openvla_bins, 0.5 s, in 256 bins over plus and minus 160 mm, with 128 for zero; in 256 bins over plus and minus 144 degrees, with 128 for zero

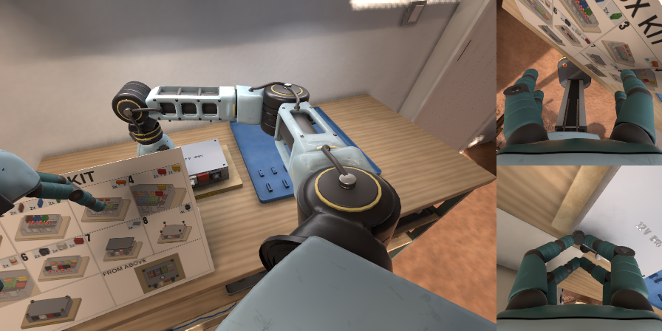R -216 34 596, 7 74 67, 58 -58 57, 10, tips 19 -14 129, 19 13 130, -19 5 127, -19 -4 127. L -279 92 298, 0 71 71, 51 -61 61, 112, tips 19 66 131, 19 -66 131, -19 -66 131, -19 66 131. Base. Head -59 45. Camera 543, 0 -70 -71

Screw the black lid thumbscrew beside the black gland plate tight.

116 131 125 128 159 159 0 128 128 128 128 128 128 128 128 128 128 128 128 128 128 128 128 128 128 255 128 128 128 128 128 128 128 128 128 128 128 128 128 128 128 128 128
